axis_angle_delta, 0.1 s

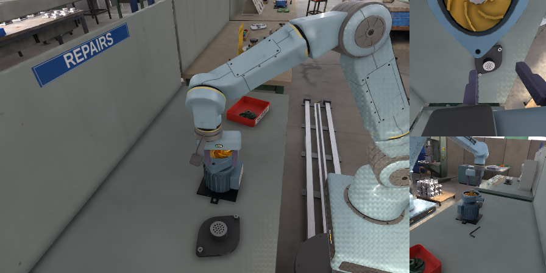R 541 164 192, 0 1 -100, -98 -21 0, 58. Camera 388 629 648, 26 -75 -61, -96 -29 -6

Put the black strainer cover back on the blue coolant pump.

position: -0.8 4.6 -3.2; rotation: 0.00 0.00 1.00 17.5
